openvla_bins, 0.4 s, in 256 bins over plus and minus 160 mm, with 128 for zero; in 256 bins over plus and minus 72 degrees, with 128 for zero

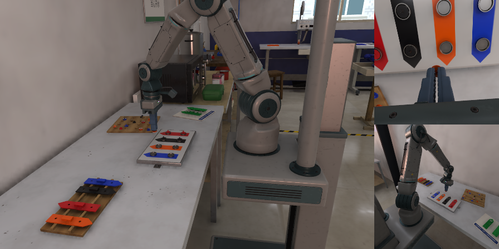R -133 10 1121, 2 93 36, -21 35 -91, 3. Base. Camera 499, -3 -93 -36

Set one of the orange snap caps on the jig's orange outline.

137 134 116 128 128 128 1 128 128 128
